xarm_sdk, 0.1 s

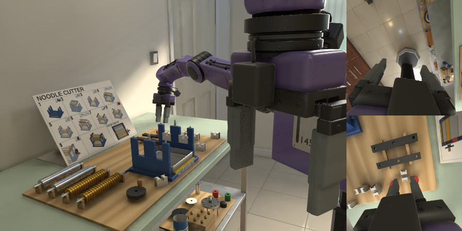R 129 -837 85, 21 12 -97, 48 -88 0, 32. L 461 157 318, 0 0 -100, 0 -100 0, 94. Base. Camera 673 349 456, -44 -86 -26, -89 46 -4
right.set_servo_cartesian([129.3, -836.9, 85.5, -180.0, -14.0, 28.7])
right.set_gripper_position(288)
left.set_servo_cartesian([461.0, 157.4, 317.7, 180.0, 0.0, 0.1])
left.set_gripper_position(850)
base.move(0.0, 0.0, 0.0)

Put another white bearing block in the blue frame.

right.set_servo_cartesian([136.4, -834.3, 54.2, -180.5, -13.8, 27.8])
left.set_servo_cartesian([461.2, 157.6, 317.5, 180.0, 0.0, 0.1])
